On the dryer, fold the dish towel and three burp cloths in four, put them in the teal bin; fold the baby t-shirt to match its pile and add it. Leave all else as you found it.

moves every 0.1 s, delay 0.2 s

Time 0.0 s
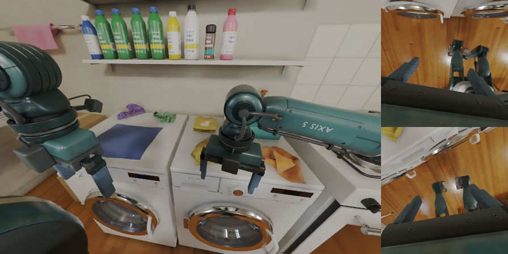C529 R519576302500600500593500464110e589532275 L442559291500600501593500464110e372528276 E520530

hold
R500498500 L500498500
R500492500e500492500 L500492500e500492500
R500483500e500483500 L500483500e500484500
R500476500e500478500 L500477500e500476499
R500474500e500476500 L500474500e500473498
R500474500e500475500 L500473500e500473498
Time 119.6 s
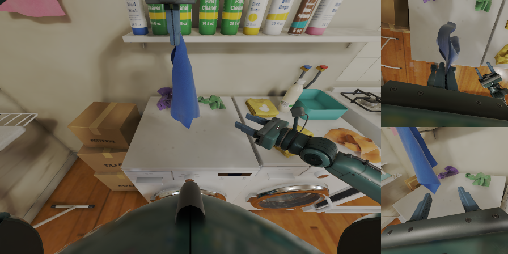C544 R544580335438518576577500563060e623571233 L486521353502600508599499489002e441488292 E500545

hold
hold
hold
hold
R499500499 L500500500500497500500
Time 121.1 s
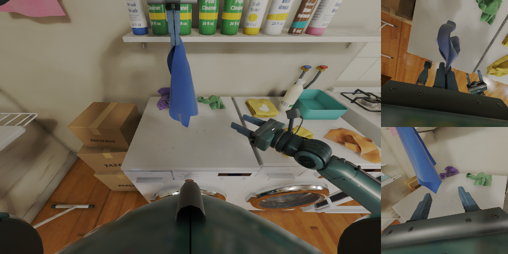C544 R540580334439517577579501562060e618580232 L486521354500600508599498515002e443488292 E500545

R493501499500501500500 L500500501500485499500
R492501498500501500500 L500500501500484500500
R492500498500502500500 L500500501500484500500
R493501499 L500500501500483500500
R493501499500501500500 L500500501500483499500
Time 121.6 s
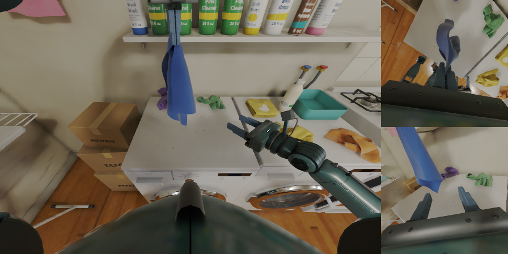C544 R537580334441516579580500560060e613587232 L486521354499600507591498541002e445489292 E500545

R492501499501501500500 L500500502500483499500
R492500499501502501500 L500500502499482500500
R492500498 L500499501499482500500
R492501498500501500500 L500500501500482500500
R492501499500502500500 L500500501500482499500
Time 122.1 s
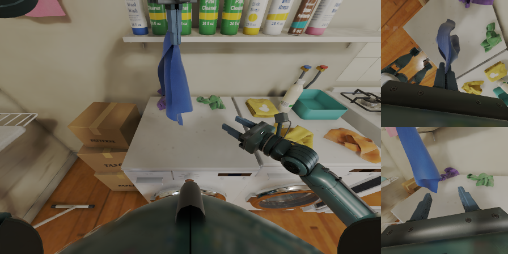C544 R532581333443515581582500557060e606595231 L486521355498600505574498567002e448490293 E500545

R491500499 L500500501500482499500
R491501499500501500500 L500500502500482499500
R492501498500501500500 L501500501500482500500
R493501498500502500500 L501500501499483500500
R492500499 L500499501499483500500
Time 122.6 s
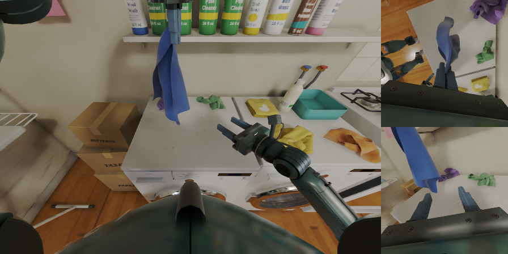C544 R528581333445515582583500555060e599600231 L486521356498600504548497588002e449491293 E500545

R492501499500502500500 L500500502500483499500
R492501499 L500500502500483499500
R493501498501501501500 L500500501500484500500
R494500499501501501500 L500500501500485500500
R494501499500501500500 L500500501500485500500
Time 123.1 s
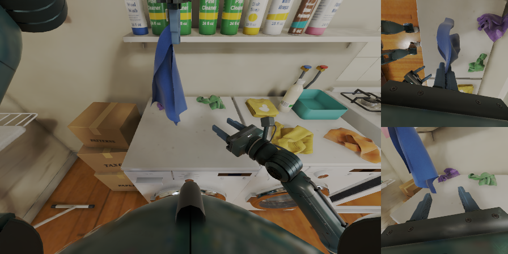C544 R524581332448515584585500553060e592605231 L486521356499600502518498598002e452493294 E500545

R493501499500501500500 L500500501500486499500
R493500499500501500500 L501500501500487500500
R494501499500502500500 L500499501499487500500
R495500499 L500499501499488500500
R495501499 L500500501500489500500
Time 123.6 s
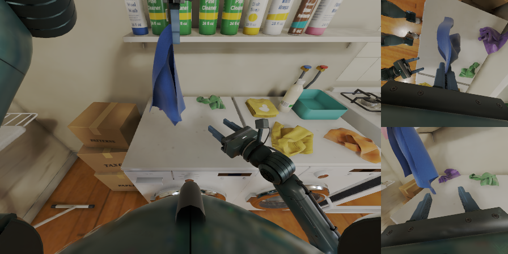C544 R520582331450514585586500551060e586608230 L486521357499600501492499600002e454495295 E500545

R496500499 L500500501500490500500
R496500499500501500500 L500500500500491499500
R497500500 L501500500500493499500
R497501500 L500499500500494500500
hold
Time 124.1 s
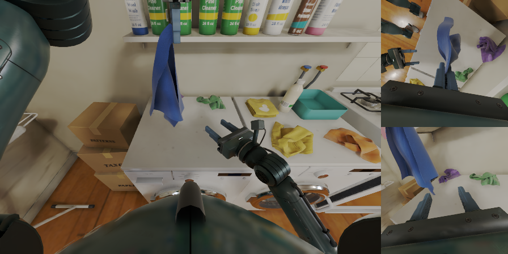C544 R518582331451514586587500549060e582610230 L486521357499600500472500596002e456497296 E500545

hold
hold
L500500500
hold
hold
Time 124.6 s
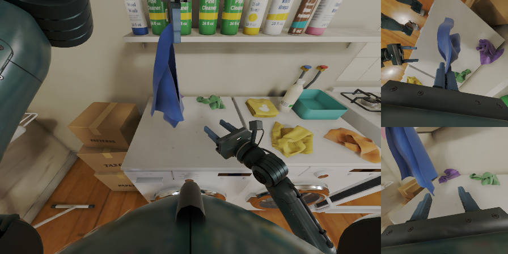C544 R517582331451514586587500549060e581611229 L486521357500600500467500595002e457497296 E500545

hold
hold
hold
hold
hold
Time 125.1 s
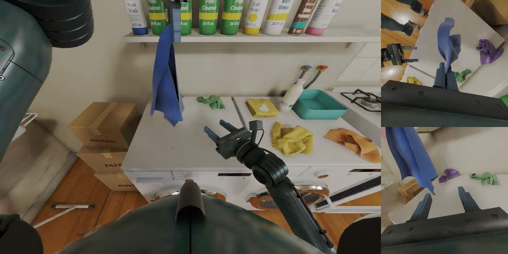C544 R517582331451514586587500549060e581611229 L486521357500600500468500595002e457497296 E500545

hold
hold
hold
hold
hold
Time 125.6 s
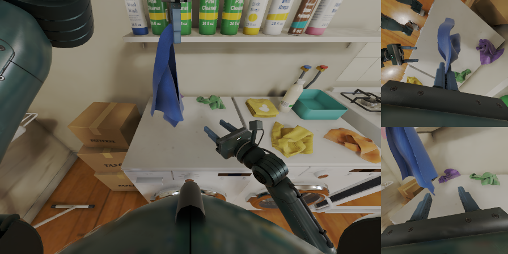C544 R517582331451514586587500549060e581611229 L486521357500600500468500595002e457497296 E500545

L500500501501499498500
L501500501501500495500
L500500500502500493500
L501500500503500492500
L501500500503500491500e471493499
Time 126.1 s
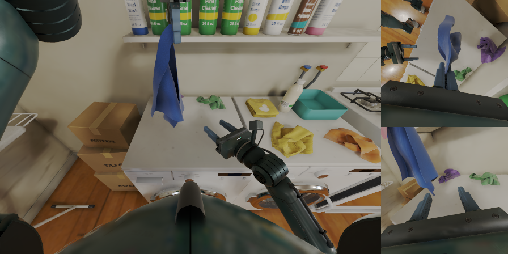C544 R517582331451514586587500549060e581611229 L487521358504600501468500595002e454496296 E500545

L502500501503500491500
L502500501503500490500
L503499501503501488500
L502499500503501487500
L502499501504500487500
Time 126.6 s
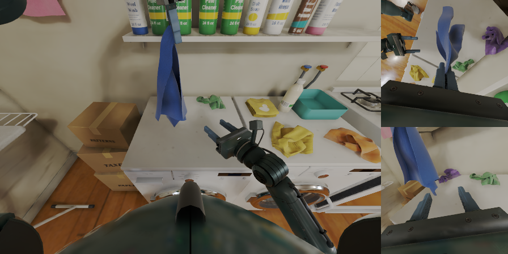C544 R517582331451514586587500549060e581611230 L487521358519598506468500595002e439491295 E500545

L502499501504500487500
L503498501504501486500
L502498501504501486500
L502498501505500485500
L502498500505500485500
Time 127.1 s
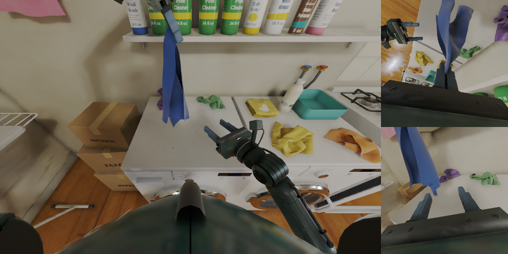C544 R517582331451514586587500549060e581611230 L489520358544589513470501595002e424492294 E500545

L502498500504501485500
L502498501504501485500e476510497
R500500500 L502498501504501485500
L502497500505501485500
L502497500505501485500
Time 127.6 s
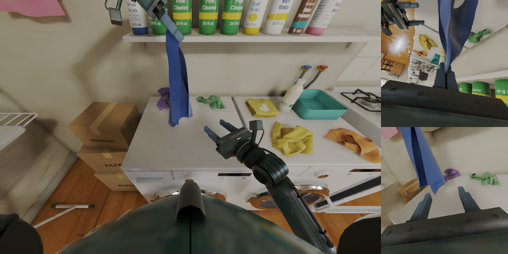C544 R517582331451514586587500549060e581611230 L490519359564575518471502596002e409497292 E500545

L502497501504500485500
L501497501504500486500
L501497500504501487500
L501497500504501487500e486525502
L501497500504501487500
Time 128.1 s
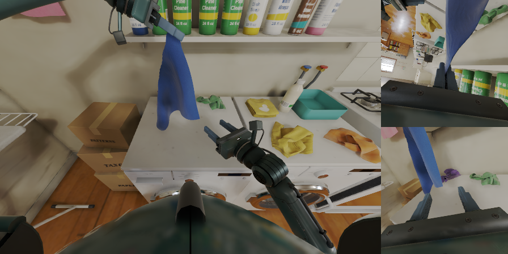C544 R517582331451514586587500549060e581611229 L490517359583551523473501596002e398506291 E500545

L501497501504501488500e489528503
L501496500503501489500
L501497500503501490500e494524503
L500498500503500491500
L500498500502500492500e496521502
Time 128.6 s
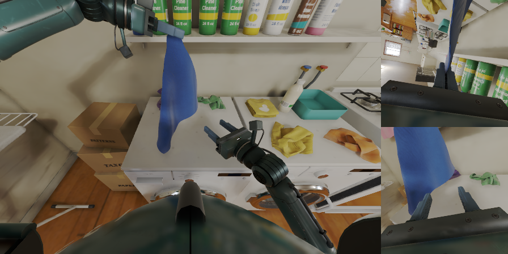C544 R517582331451514586587500549060e581611229 L491516359592530524475500597002e392519293 E500545

L500497499502501493500
L500499500502501494500
hold
L500499500500500499500
hold
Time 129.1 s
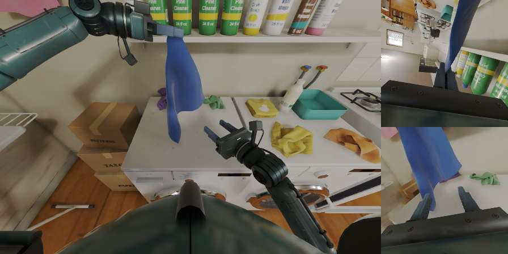C544 R517582331451514586587500549060e581611229 L491515359595517525475500597002e390529293 E500545

hold
hold
hold
hold
hold
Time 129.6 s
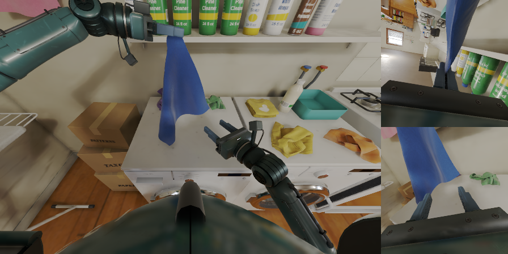C544 R517582331451514586587500549060e581611229 L491515359595517525475500597002e390529293 E500545

hold
hold
hold
hold
hold
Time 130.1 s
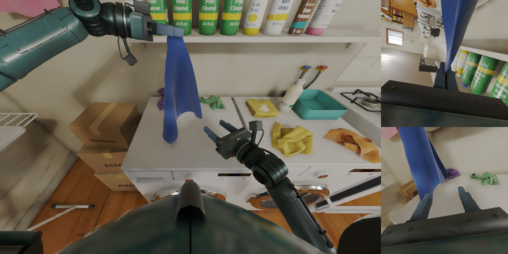C544 R517582331451514586587500549060e581611229 L491515359595517525475500597002e390529293 E500545

hold
hold
hold
hold
hold
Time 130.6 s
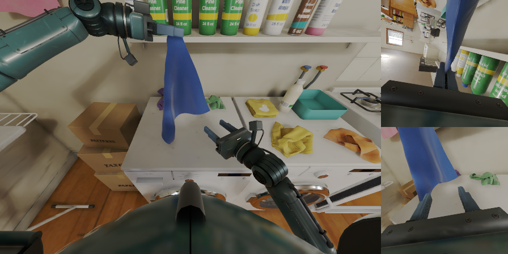C544 R517582331451514586587500549060e581611229 L491515359595517525475500597002e390529293 E500545

hold
hold
hold
hold
hold
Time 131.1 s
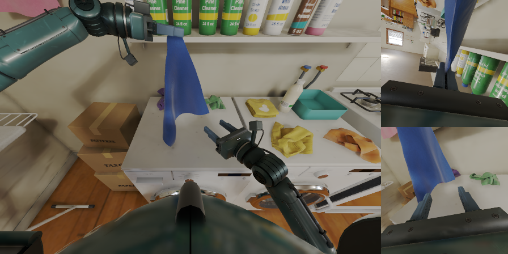C544 R517582331451514586587500549060e581611229 L491515359595517525475500597002e390529293 E500545

hold
hold
hold
hold
hold
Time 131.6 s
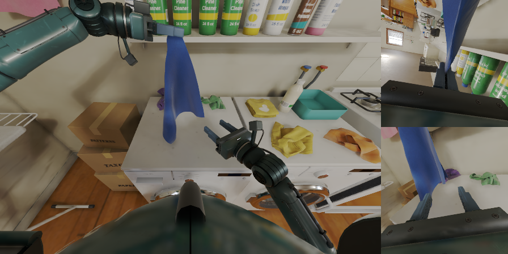C544 R517582331451514586587500549060e581611229 L491515359595517525475500597002e390529293 E500545

hold
hold
hold
hold
hold
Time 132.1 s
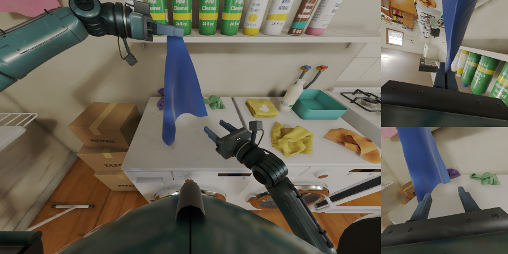C544 R517582331451514586587500549060e581611229 L491515359595517525475500597002e390529293 E500545

hold
hold
hold
hold
hold
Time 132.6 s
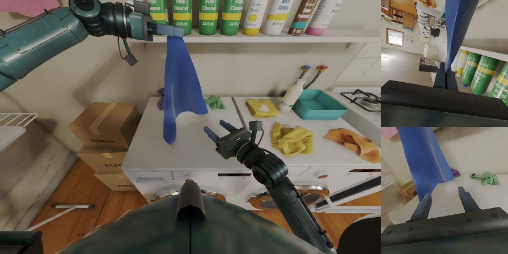C544 R517582331451514586587500549060e581611229 L491515359595517525475500597002e390529293 E500545

hold
hold
hold
hold
hold
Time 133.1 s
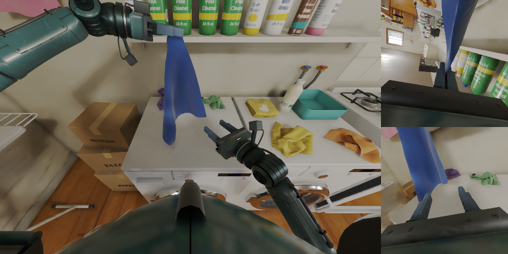C544 R517582331451514586587500549060e581611229 L491515359595517525475500597002e390529293 E500545

hold
hold
hold
hold
hold
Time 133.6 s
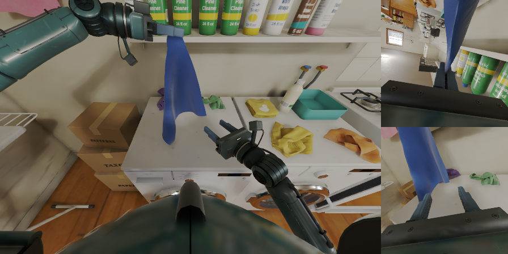C544 R517582331451514586587500549060e581611229 L491515359595517525475500597002e390529293 E500545

hold
hold
hold
hold
hold
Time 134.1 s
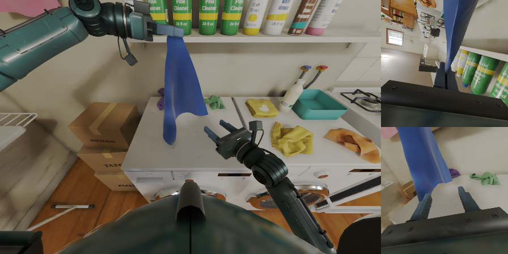C544 R517582331451514586587500549060e581611229 L491515359595517525475500597002e390529293 E500545

hold
hold
hold
hold
hold
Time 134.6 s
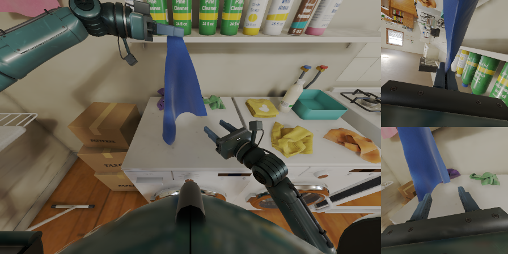C544 R517582331451514586587500549060e581611229 L491515359595517525475500597002e390529293 E500545

hold
hold
R499499505501497501500
R498499510503494502500
R498499515504491503500
R498498518504489503500
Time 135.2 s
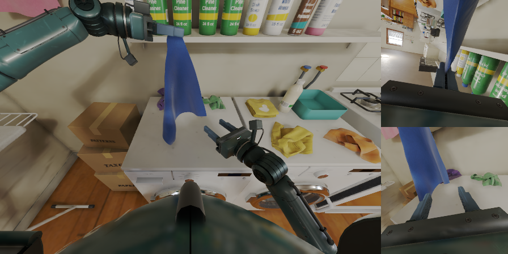C544 R517582332449513585586500551060e582610230 L491515359595517525475500597002e390529293 E500545

R497497521504487504500
R497497523505486504497
R496498523504488503500
R494498522503491502496
R488499520
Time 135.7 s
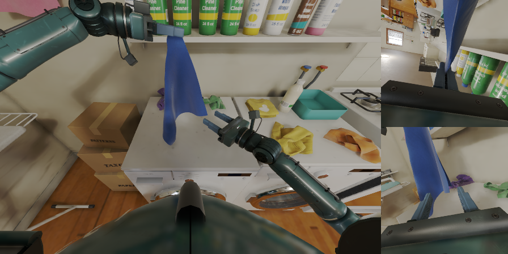C544 R515581343431502572573500569057e600598246 L491515359595517525475500597002e390529293 E500545

R484500518501499501497
R484500514
R488500510
R493500506
hold
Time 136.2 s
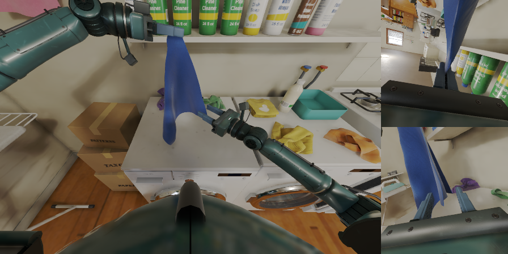C544 R508581352427499568568500573050e601591261 L491515359595517525475500597002e390529293 E500545

hold
hold
R501500499500500500460
R500500500500500500460
R500500500500500500460
R500500500500500500463
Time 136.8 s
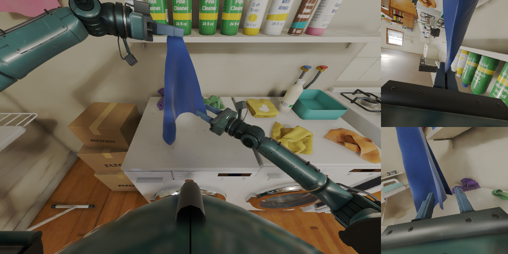C544 R507581353427499568568500573041e599592262 L491515359595517525475500597002e390529293 E500545

hold
hold
hold
hold
hold
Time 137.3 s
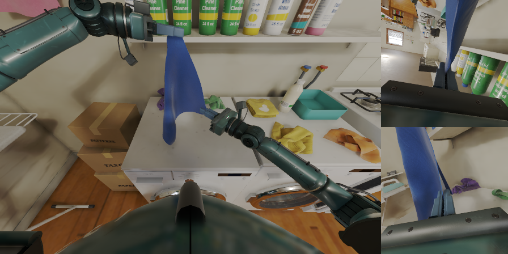C544 R507581353427499568568500573002e599592262 L491515359595517525475500597002e390529293 E500545

hold
hold
hold
hold
hold
hold
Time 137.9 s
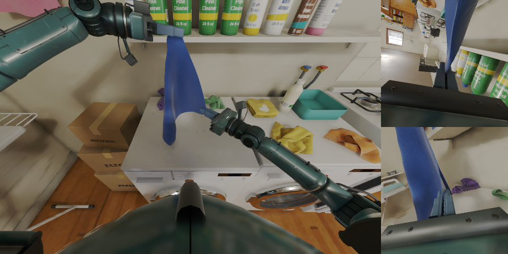C544 R507581353427499568568500573002e599592262 L491515359595517525475500597002e390529293 E500545

hold
R501497499499498498500 L499501499
R503493499498496496500 L497502498500501499500
R504490498497494494500 L496503497500502498500e498512500
R504490497496493494500 L495503497501502498500e498514500
R506488497496493493500e522457516 L494503497501502498500e497513499
R508487497495492492500e520454514 L494503496500503497500e497513498
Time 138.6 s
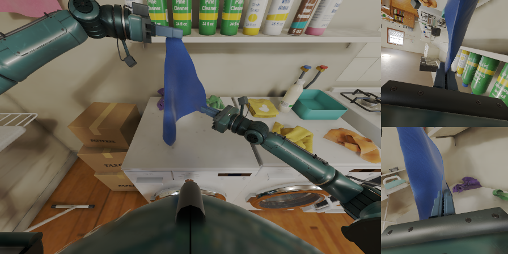C544 R508578353424504565565499576002e605585266 L490516359596516523476500597002e390531293 E500545

R509485497495491490500e517454512 L494503495500503497500e497514498
R509484497495491490500e511464508 L492504495501503497500e497515498
R509483495494490490500 L491505495501503497500e497516497
R509481495494489490500 L491505494501503497500e498516498
R510480495494488489500 L492505494500503497500e497517496
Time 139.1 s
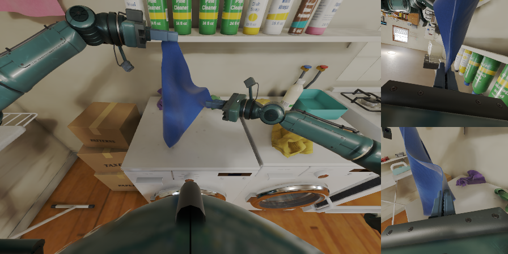C544 R513571351417522552552496585002e614562272 L486517357597511520480500598002e388538292 E500545

R510480495494488488500 L491505495500504497500
R511480494493488488500 L491505495501504496500
R512480494493488488500 L490506494501504496500e498515496
R510481491495490486500 L490507490500504497500e497520493
R507482488497492484500 L488509486500504497500e496522491
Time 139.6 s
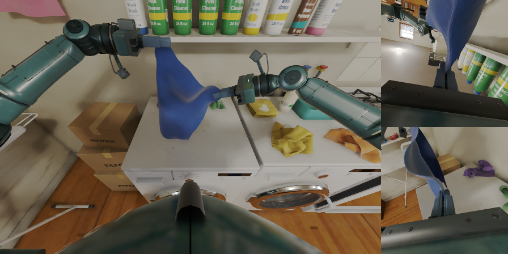C544 R518561349416544530533498594002e613554277 L481520354599505514486500599002e386546290 E500545

R505483487498494483500 L488510484500503497500e495523489
R505483488498494483500 L488510484500504497500e495522488
R507484489498494484500 L489510485500504497500e495518488
R507484489498494485500 L489510486500504497500e496517488
R506484490498494485500 L489509486500504497500e497517489
